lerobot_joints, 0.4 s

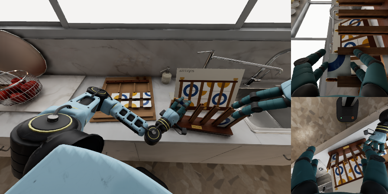R joints -37 135 68 110 -50 94 150, 380 -159 1306, 0 0 -100, 0 100 0, 112, tips 19 -66 131, 19 66 131, -19 66 131, -19 -66 131. L joints 53 41 -99 128 -45 -77 97, 471 34 1127, 96 -27 0, 1 0 -100, 65, tips 18 41 131, 19 -41 131, -19 -35 131, -19 35 131. Torso joints 834. Base. Head 32 49. Camera 120 41 1531, 56 35 -75, 52 -85 0
{"right_j1.pos": -37.2, "right_j2.pos": 135.4, "right_j3.pos": 68.2, "right_j4.pos": 110.4, "right_j5.pos": -50.5, "right_j6.pos": 94.5, "right_j7.pos": 150.1, "right_grip.pos": 100, "right_thumb_x.pos": 18.6, "right_thumb_y.pos": -65.9, "right_thumb_z.pos": 131.2, "right_index_x.pos": 18.6, "right_index_y.pos": 65.7, "right_index_z.pos": 131.2, "right_middle_x.pos": -18.6, "right_middle_y.pos": 65.7, "right_middle_z.pos": 131.2, "right_ring_x.pos": -18.6, "right_ring_y.pos": -65.7, "right_ring_z.pos": 131.2, "left_j1.pos": 52.9, "left_j2.pos": 40.8, "left_j3.pos": -98.7, "left_j4.pos": 128.1, "left_j5.pos": -44.8, "left_j6.pos": -76.7, "left_j7.pos": 96.9, "left_grip.pos": 59, "left_thumb_x.pos": 18.3, "left_thumb_y.pos": 41.1, "left_thumb_z.pos": 131.4, "left_index_x.pos": 18.6, "left_index_y.pos": -40.6, "left_index_z.pos": 131.2, "left_middle_x.pos": -18.6, "left_middle_y.pos": -35.4, "left_middle_z.pos": 131.2, "left_ring_x.pos": -18.6, "left_ring_y.pos": 35.1, "left_ring_z.pos": 131.2, "t1.pos": 833.9, "forward.pos": 0.0, "left.pos": 0.0, "turn_left.pos": 0.0, "pan.pos": 31.5, "tilt.pos": 48.7}

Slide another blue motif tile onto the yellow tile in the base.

{"right_j1.pos": -37.2, "right_j2.pos": 135.4, "right_j3.pos": 68.1, "right_j4.pos": 110.5, "right_j5.pos": -50.5, "right_j6.pos": 94.4, "right_j7.pos": 150.1, "right_grip.pos": 100, "right_thumb_x.pos": 18.6, "right_thumb_y.pos": -65.8, "right_thumb_z.pos": 131.2, "right_index_x.pos": 18.6, "right_index_y.pos": 65.7, "right_index_z.pos": 131.2, "right_middle_x.pos": -18.6, "right_middle_y.pos": 65.7, "right_middle_z.pos": 131.2, "right_ring_x.pos": -18.6, "right_ring_y.pos": -65.7, "right_ring_z.pos": 131.2, "left_j1.pos": 49.3, "left_j2.pos": 38.6, "left_j3.pos": -102.3, "left_j4.pos": 119.8, "left_j5.pos": -51.5, "left_j6.pos": -75.7, "left_j7.pos": 103.6, "left_grip.pos": 59, "left_thumb_x.pos": 18.3, "left_thumb_y.pos": 41.5, "left_thumb_z.pos": 131.4, "left_index_x.pos": 18.6, "left_index_y.pos": -41.4, "left_index_z.pos": 131.1, "left_middle_x.pos": -18.6, "left_middle_y.pos": -22.1, "left_middle_z.pos": 129.2, "left_ring_x.pos": -18.6, "left_ring_y.pos": 20.7, "left_ring_z.pos": 128.7, "t1.pos": 834.6, "forward.pos": 0.1, "left.pos": 0.3, "turn_left.pos": 0.0, "pan.pos": 31.5, "tilt.pos": 48.7}
